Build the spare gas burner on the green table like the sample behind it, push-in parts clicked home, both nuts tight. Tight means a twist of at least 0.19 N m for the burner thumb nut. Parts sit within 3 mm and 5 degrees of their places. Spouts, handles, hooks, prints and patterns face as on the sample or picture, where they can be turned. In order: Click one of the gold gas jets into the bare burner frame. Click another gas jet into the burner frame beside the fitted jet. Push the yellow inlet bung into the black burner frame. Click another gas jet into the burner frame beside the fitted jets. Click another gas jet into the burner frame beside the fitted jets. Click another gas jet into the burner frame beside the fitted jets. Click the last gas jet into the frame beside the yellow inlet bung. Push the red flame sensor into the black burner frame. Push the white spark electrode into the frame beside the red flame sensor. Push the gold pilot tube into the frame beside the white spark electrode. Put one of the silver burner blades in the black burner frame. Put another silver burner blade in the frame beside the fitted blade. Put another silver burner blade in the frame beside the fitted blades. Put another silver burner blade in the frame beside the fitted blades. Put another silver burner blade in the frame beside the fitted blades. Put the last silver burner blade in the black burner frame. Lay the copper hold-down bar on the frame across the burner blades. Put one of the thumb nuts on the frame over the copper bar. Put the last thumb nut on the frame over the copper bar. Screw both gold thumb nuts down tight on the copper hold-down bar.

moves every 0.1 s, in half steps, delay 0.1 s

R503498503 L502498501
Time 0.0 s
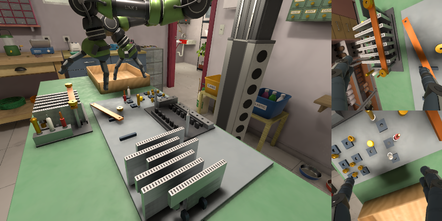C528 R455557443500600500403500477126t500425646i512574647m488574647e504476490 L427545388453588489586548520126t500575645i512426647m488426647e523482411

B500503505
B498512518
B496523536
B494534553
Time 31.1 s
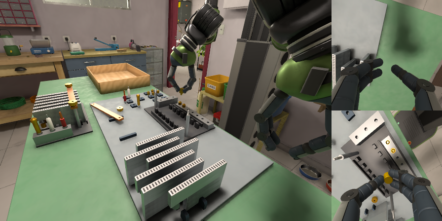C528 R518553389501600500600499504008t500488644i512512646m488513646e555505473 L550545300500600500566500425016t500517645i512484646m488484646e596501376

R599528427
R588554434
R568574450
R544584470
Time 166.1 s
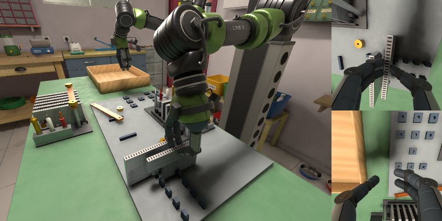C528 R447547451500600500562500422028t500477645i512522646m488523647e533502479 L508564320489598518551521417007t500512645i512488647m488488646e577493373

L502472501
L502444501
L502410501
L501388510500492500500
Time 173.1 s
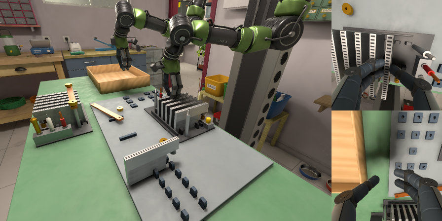C528 R447547451500600500562500422029t500477645i512522647m488523647e533502479 L507562393508599486448516584007t500512645i512489646m488489646e597505398

Rt500457501i500543501m500539501
Rt500460497i500541497m500537497
Rm500527496
Rt500488497m500515497
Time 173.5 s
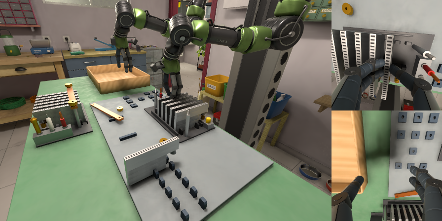C528 R447547451500600500562500422106t500437649i512562650m488559650e533502479 L507562393508599486448516584007t500512645i512489646m488489646e597505398

hold
hold
Rt500507500i500494500m500494500 L502500501t500492497i500507497m500506498
Rt500512500i500489500m500488500 Lt500499500i500501500m500501500
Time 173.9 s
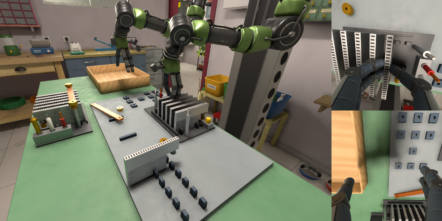C528 R447547451500600500562500422126t500425646i512573647m488574647e533502479 L507562393508599486448516584007t500512645i512489646m488489646e597505398

Ri500489499 Lt500501500i500499500m500499500
Rt500510499i500490499m500491499 Lt500502500i500497500m500498500
Rt500510499i500489499m500490499 Lt500503500i500497500m500497500
Rt500511500i500488500m500490500
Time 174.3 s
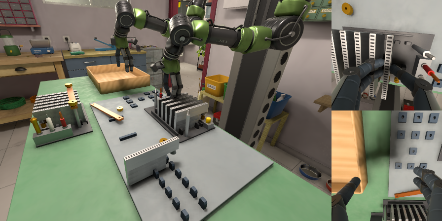C528 R447547451500600500562500422103t500439646i512559646m488560647e533502479 L507562393508599486448516584011t500515646i512486647m488487647e597505398

Rt500512500i500487500m500489500
Rt500512498i500487496m500488499
Rt500512494i500487491m500489495
Rt500513488i500486485m500488490
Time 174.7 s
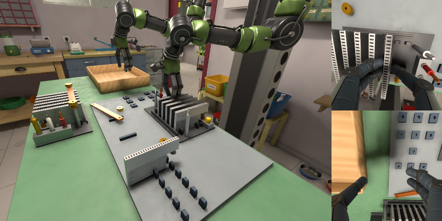C528 R447547451500600500562500422073t500454645i512543644m488546646e533502479 L507562393508599486448516584015t500517646i512485647m488485647e597505398

Rt500512486i500489488m500487485
Rt500511490i500490493m500489489
Rt500510494i500491497m500490493
Rt500509498i500494499m500491498
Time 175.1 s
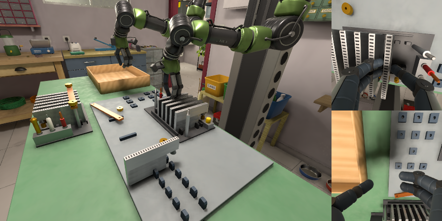C528 R447547451500600500562500422043t500469631i512528631m488530632e533502479 L507562393508599486448516584015t500517646i512485647m488485647e597505398

Ri500496500m500494499
Rt500501500i500499500m500499500
Rt500503498i500496499m500498499
Rt500501500i500499500m500499500
L504498499
L504496499
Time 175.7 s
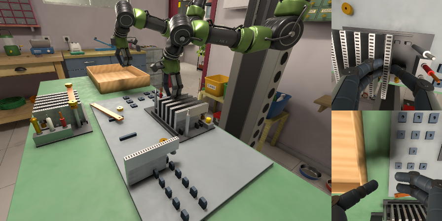C528 R447547451500600500562500422028t500477629i512522630m488523630e533502479 L507562393508599486448516584015t500517646i512485647m488485647e597505398

L502494500
L502488501
L500480494i500499500
L498470476
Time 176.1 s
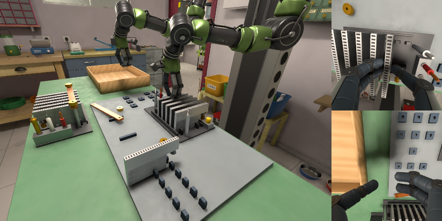C528 R447547451500600500562500422029t500477629i512522630m488523631e533502479 L507561393508599486448516584015t500517646i512485647m488485647e597505398

L491468449m500499500
L485472417t500501500
L481482393498500499500
L478490380
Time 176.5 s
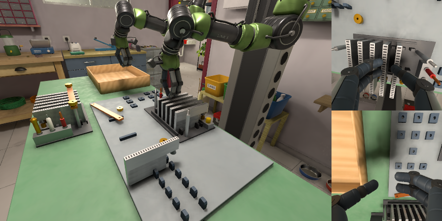C528 R447547451500600500562500422029t500477629i512522630m488523631e533502479 L505556384508599486448516584016t500517646i512484647m488484647e595504396

L478496375
L478500375498500499500
L478500375
L479500377498500499500
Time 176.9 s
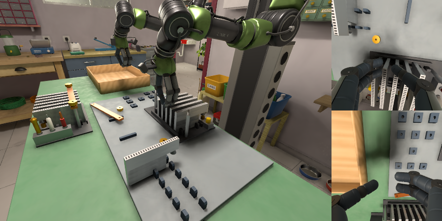C528 R447547451500600500562500422029t500477629i512522630m488523631e533502479 L500556363509598485448518583017t500518646i512484647m488484647e587501389

L477500378496500499500
L477500378
L477502376
L478502375498500499500
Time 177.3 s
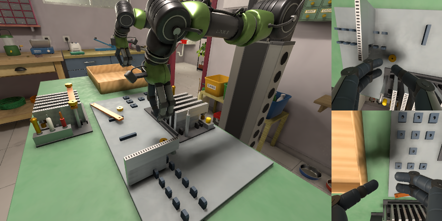C528 R447547451500600500562500422029t500477629i512522630m488523631e533502479 L496557342510598484448519583017t500518646i512484647m488484647e577495379

L480504383
L482508399
L489510424
L495506456498500500500
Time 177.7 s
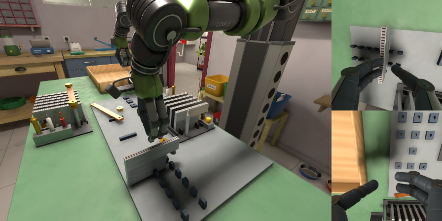C528 R447547451500600500562500422029t500477629i512522630m488523631e533502479 L492558323511598483448520583017t500518646i512484647m488484647e567485367

hold
hold
hold
hold
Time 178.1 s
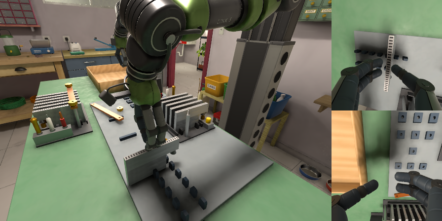C528 R447547451500600500562500422029t500477629i512522630m488523631e533502479 L491559319511598483448520583017t500518646i512484647m488484647e564480363

hold
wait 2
R504498499
hold
hold
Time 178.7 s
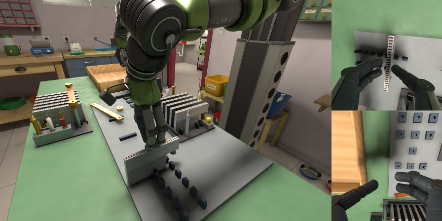C528 R447547451500600500562500422029t500477629i512522630m488523631e533502479 L491559319511598482448521583017t500518646i512484647m488484647e564480363

hold
L502508501
L503518503
L501524504500498500500
L503524503
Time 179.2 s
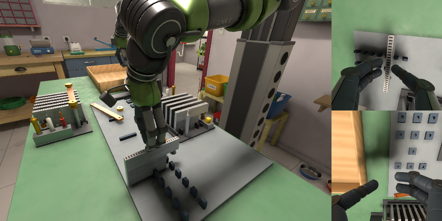C528 R447547451500600500562500422029t500477629i512522630m488523631e533502479 L491560319511598482448521583017t500518646i512484647m488484647e563480362

L502518501
L502514501
L502506501
hold
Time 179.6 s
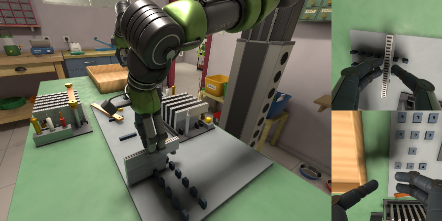C528 R447547451500600500562500422029t500477629i512522630m488523631e533502479 L491564319511598483447521583017t500518646i512484647m488484647e562478361

hold
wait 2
L503496503
hold
hold
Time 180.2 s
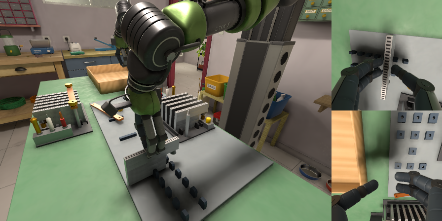C528 R447547451500600500562500422029t500477629i512522630m488523631e533502479 L491564319511598483447521583017t500518646i512484647m488484647e562478361

hold
Lt500494500i500506500m500505500
hold
Lt500494500i500506500m500505500
Lt500499500i500501500
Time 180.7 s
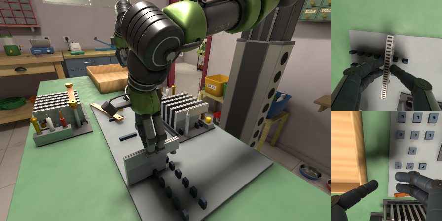C528 R447547451500600500562500422029t500477629i512522630m488523631e533502479 L491564320511598483447521583010t500514646i512487647m488487647e562478362

Lt500493497i500505498m500505498
Lt500488494i500510495m500509496
Lt500484492i500513494m500512495
L502496501
L502488501
